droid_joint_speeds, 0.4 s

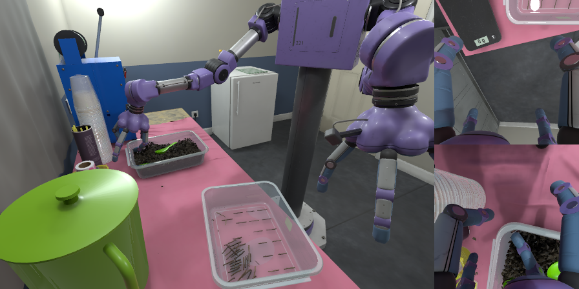R joints 45 19 43 26 -93 -97, 739 -560 809, 15 -30 -94, -37 87 -33, 52, tips 0 -45 179, 110 0 179, 0 27 179, -110 0 179. L joints 56 3 55 41 -137 136, 763 347 984, 5 20 -98, 1 -98 -20, 195, tips 0 110 179, 110 0 179, 0 -110 179, -110 0 179. Camera 1220 286 1276, -71 -53 -46, -59 81 -1

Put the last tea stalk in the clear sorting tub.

[-0.01, -0.02, -0.05, -0.05, 0.08, -0.01, 0.73, 0.000, 0.000, 0.000, 0.000, 0.000, 0.000, 0.000, 0.000, 0.000, 0.000, 0.000, 0.000, 0.00, 0.00, 0.00, 0.00, 0.00, 0.00, 0.00, 0.000, 0.000, 0.000, 0.000, 0.000, 0.000, 0.000, 0.000, 0.000, 0.000, 0.000, 0.000]
